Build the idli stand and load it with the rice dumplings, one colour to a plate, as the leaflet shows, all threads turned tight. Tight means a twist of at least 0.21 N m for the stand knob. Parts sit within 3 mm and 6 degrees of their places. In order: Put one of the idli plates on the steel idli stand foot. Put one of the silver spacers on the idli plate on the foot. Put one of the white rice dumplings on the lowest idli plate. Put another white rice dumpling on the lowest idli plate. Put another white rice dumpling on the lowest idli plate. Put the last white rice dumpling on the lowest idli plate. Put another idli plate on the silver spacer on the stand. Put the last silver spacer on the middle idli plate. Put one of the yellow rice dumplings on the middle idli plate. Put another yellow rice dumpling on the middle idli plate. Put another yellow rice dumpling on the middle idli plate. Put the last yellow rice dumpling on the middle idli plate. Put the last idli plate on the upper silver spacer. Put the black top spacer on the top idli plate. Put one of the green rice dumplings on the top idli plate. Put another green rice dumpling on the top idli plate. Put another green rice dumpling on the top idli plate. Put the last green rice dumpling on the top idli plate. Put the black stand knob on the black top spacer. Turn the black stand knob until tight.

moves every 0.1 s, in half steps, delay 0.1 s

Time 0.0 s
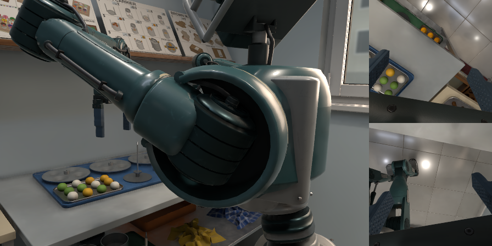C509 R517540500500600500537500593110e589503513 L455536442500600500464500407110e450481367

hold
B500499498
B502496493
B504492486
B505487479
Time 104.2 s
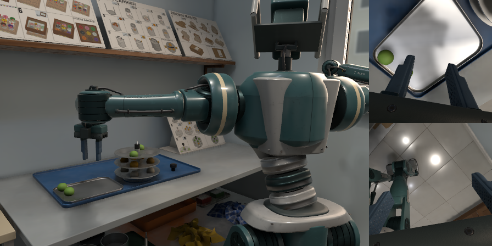C509 R652540550500600500596500527110e706502500 L418574507500600500598500478044e446518436

L439560427500514502500e509514475
L460564452498510502500
L481560477500508500500
L495536493
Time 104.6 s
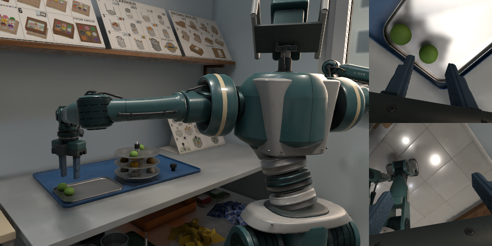C509 R652540550500600500596500527110e706503501 L403587490500600500595500467044e447521431

L498512498
hold
hold
L501524504
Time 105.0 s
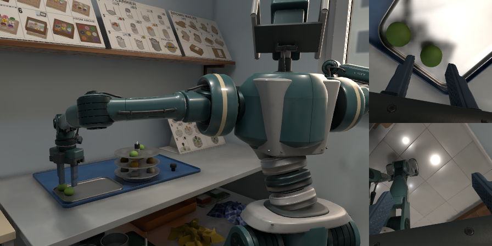C509 R652540550500600500596500527110e706503501 L402592489500600500594500465044e447520431

L503546504
L502538502
L500516500500500500485
hold
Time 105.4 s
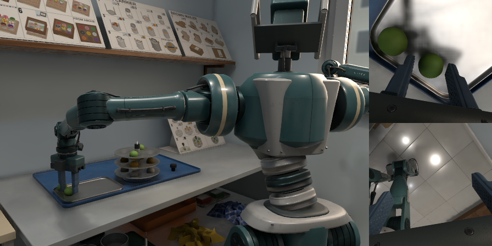C509 R652540550500600500596500527110e706503501 L403599489500600500594500466044e446520433

hold
hold
L500496500
L500468500
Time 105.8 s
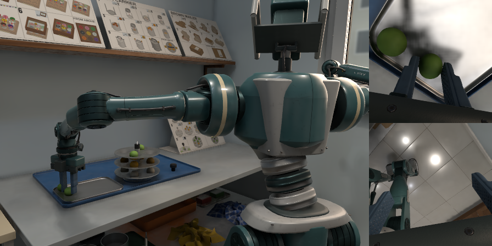C509 R652540550500600500596500527110e706503501 L403599489500600500594500465032e446520434

L502434502
L507404507500496502500
L518392515500488500500
L546406532500472500500e502504498
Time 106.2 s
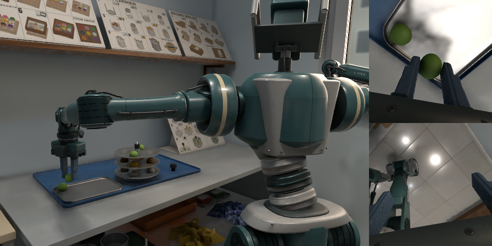C509 R652540550500600500596500527110e706503501 L404584490500600500595501467030e447520430

L574434552498458500500e498504512
L592458569498448500500
L597472574500442498500
L601480572500440498500
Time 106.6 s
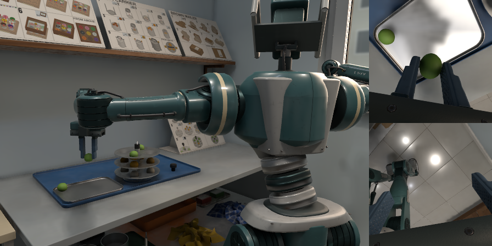C509 R652540550500600500596500527110e706502500 L420571502499600500600501499030e447520432

L601480572500440498500
L601480574500440498500
L599478574500440498500
L601478574500440500500
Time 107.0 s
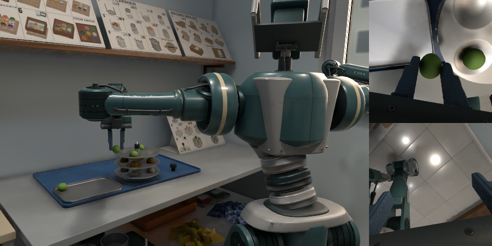C509 R652540550500600500596500527110e706502500 L441566518500600500591500542030e444516442

L599480572500440500500e497468584
L598490570500440498500e501468585
L588504564500440498500e505476581
L561528545500452498500e506488559
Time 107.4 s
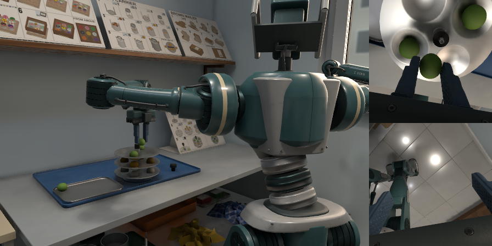C509 R652540550500600500596500527110e706502500 L459563532499600500568501573030e443510459

L527544522500468500500
L509534507502482500500
L502516500
L500504500
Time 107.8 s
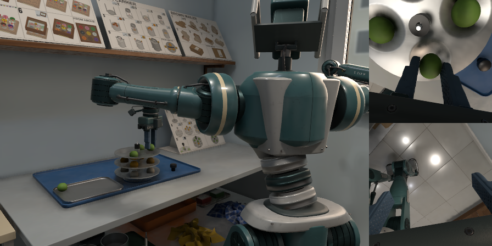C509 R652540550500600500596500527110e706502500 L468570538500600500547500588030e444509468

hold
hold
hold
L498510500
L498520498
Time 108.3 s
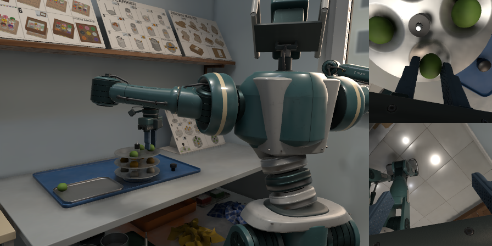C509 R652540550500600500596500527110e706502500 L468570538500600500547500588030e444509468

L498518498
L500510500500500500510
hold
hold
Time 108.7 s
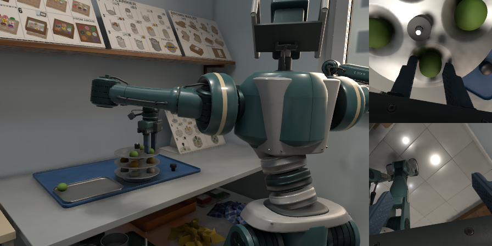C509 R652540550500600500596500527110e706502500 L468573538500600500547500588040e444510468

hold
L500494500
L500468500
L494440497500498500500
L474428480502494502500
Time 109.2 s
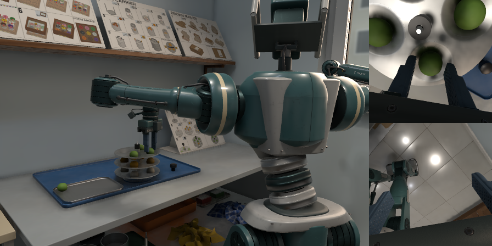C509 R652540550500600500596500527110e706502500 L468571538500600500547500588040e444510468

L447440461501492504504
L425480445503490506500
L412520438503486508500
L408540433503486508500
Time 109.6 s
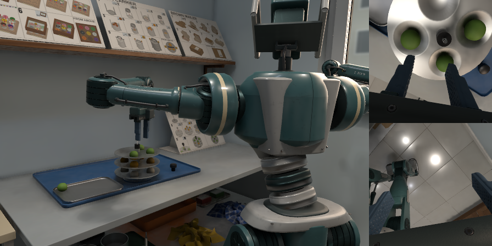C509 R652540550500600500596500527110e706502500 L458560531497600502542500591044e443510457

L406544435503486508500
L401542438503484510500
L399542444503484510500
L396544452503486510500
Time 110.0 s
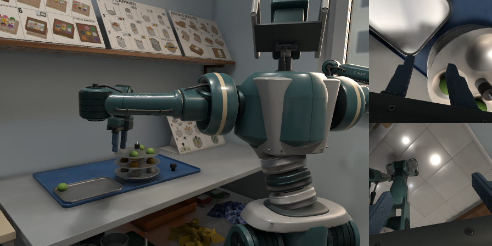C509 R652540550500600500596500527110e706502500 L437569517490599503531500595044e445517440

L393544457503486510500
L392542461503486510500e508510485
L390542465503486510500e503508496
L391544469503486510500
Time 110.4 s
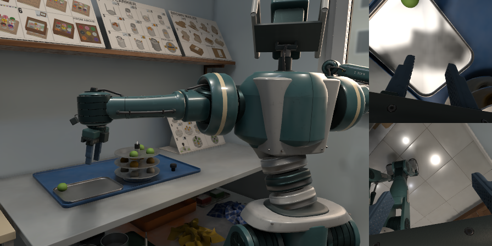C509 R652540550500600500596500527110e706502500 L415578507483598504521500598044e446519433

L399546470500486512500
L424550478501488510500
L451548487501492506500
L478528497501496504500
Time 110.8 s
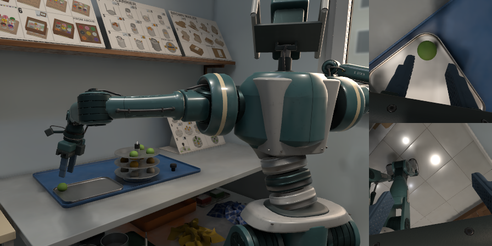C509 R652540550500600500596500527110e706502500 L396587500477597502512501599044e446519436

L494508501
hold
hold
L502526500
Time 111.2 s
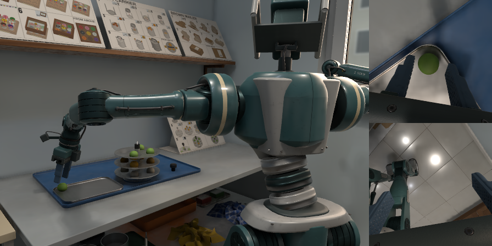C509 R652540550500600500596500527110e706502500 L391592499474597502509500600044e445519438

L502548498
L500538498
L500516500500500500485
hold
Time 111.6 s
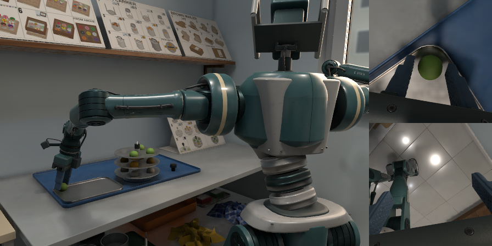C509 R652540550500600500596500527110e706502500 L391598499474597502509500600044e445519440

hold
hold
L502496502
L509472509
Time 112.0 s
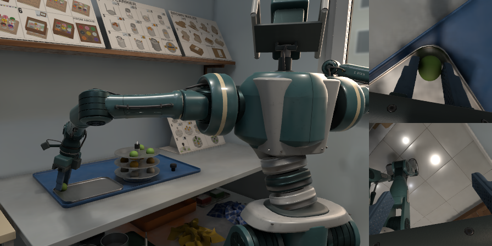C509 R652540550500600500596500527110e706502500 L391599499474597502509500600032e445519440

L524448519
L547436539
L567436557
L578440567
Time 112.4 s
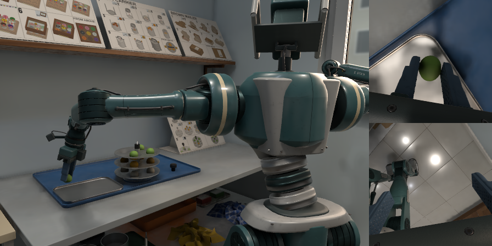C509 R652540550500600500596500527110e706502500 L397590503474597502509500600030e445519438

L582444568
L582446568
L581446570e493478550
Re500498498 L581444570e494472558
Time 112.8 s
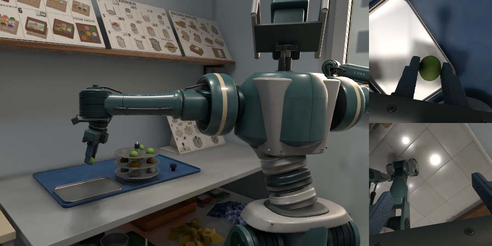C509 R652540550500600500596500527110e706502500 L414577518474596502509500600030e444517444

L581446570e496472560
L582454568e499474564
L580470565e503472567
L554504546
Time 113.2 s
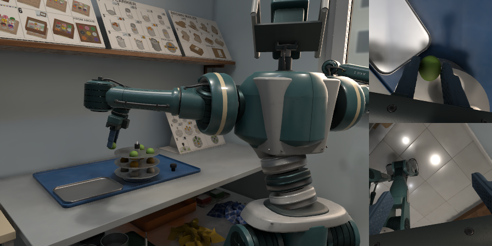C509 R652540550500600500596500527110e706502500 L429567531474596502509500600030e443511457

L529532524
L511532508
L504516503
hold
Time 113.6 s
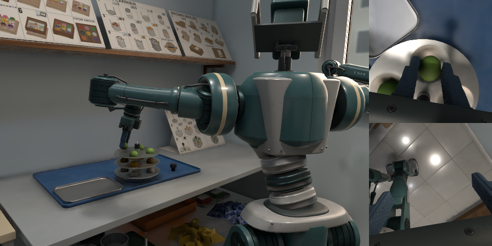C509 R652540550500600500596500527110e706502500 L439569540474597502509500600030e444509465

hold
hold
L500510500
L502520502
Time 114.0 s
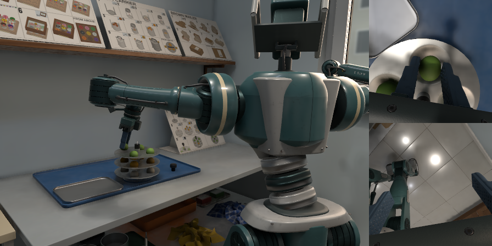C509 R652540550500600500596500527110e706502500 L439570540474597502509500600030e443510465

L500518502
L500508500500500500510
hold
hold
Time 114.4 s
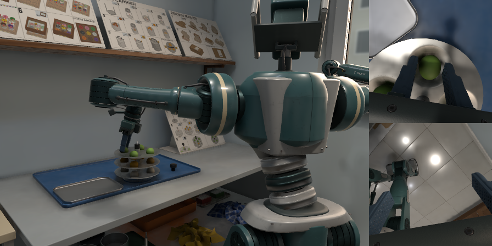C509 R652540550500600500596500527110e706502500 L439573540474597502509500600035e443510466

hold
L500496502
L503470506
L512444518500498498507
L536452549499496494500
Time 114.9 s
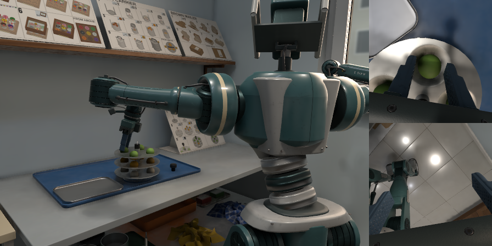C509 R652540550500600500596500527110e706502500 L440570541474597502509500600040e444510466

L558476580499496490500
L575506591498494488500e531480601
L585522586500494486500
L600528566500494486500
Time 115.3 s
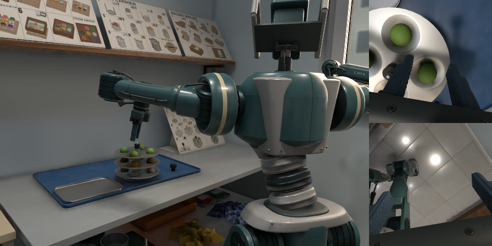C509 R652540550500600500596500527110e706502500 L451565555481598501506500600047e448506481

L611530545500494486500
L618530524500492488500
L618536508500492488500
L599560499502494486500
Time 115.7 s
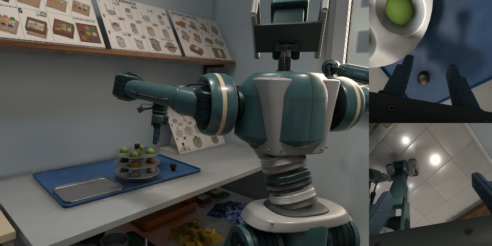C509 R652540550500600500596500527110e706502500 L474571566490600499501501600047e454507496

L573584496502496486500e509532519
L539586497499496490500e508532515
L514572500501496494500
L502542500
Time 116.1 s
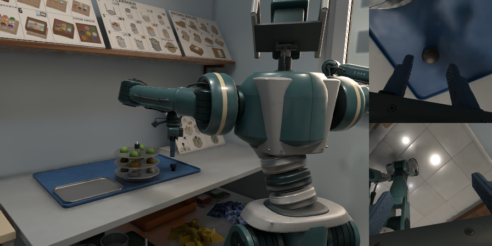C509 R652540550500600500596500527110e706502500 L489584566498600500497500600047e457513502

L498514500500500498500
hold
hold
L502524500
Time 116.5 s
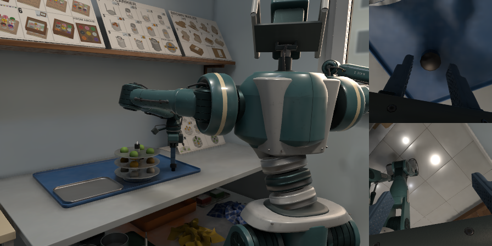C509 R652540550500600500596500527110e706502500 L490592566500600500496500600047e457516502

L502546500
L502540500
L502516500500500500460
L500504500502500500460
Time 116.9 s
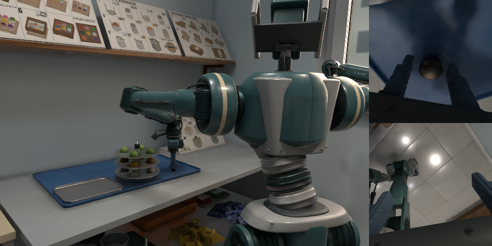C509 R652540550500600500596500527110e706502500 L490598566500600499496501600047e458519503

L500500500502500500460
L500500500500500500467
hold
hold
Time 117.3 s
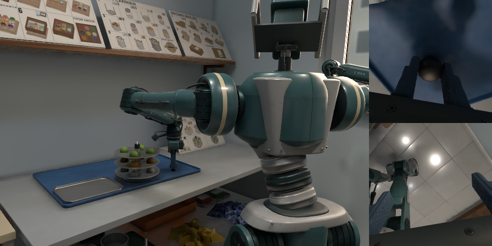C509 R652540550500600500596500527110e706502500 L490599566500600500496500600031e458519503

L500494500
L500466500
L498430500
L489402492500492500500
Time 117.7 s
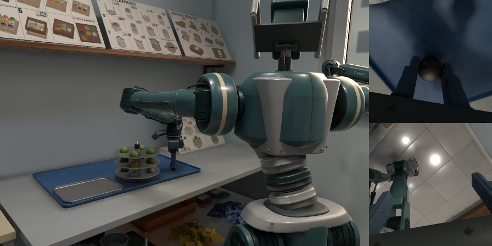C509 R652540550500600500596500527110e706502500 L490598566500600500496500600030e458518503

L474390482500480500500
L450398465498460500500e471452446
L428418448498442500500
L414432436498430500500
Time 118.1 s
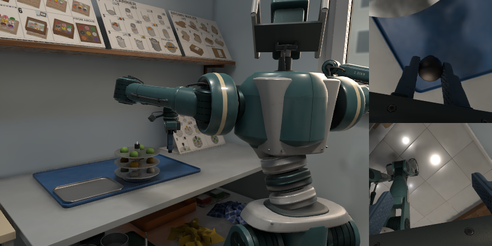C509 R652540550500600500596500527110e706502500 L485574562500600500480500598030e453508495

L408440433498426500500
L408442433498426500500
L414446438498430502500
L428456450500442502500
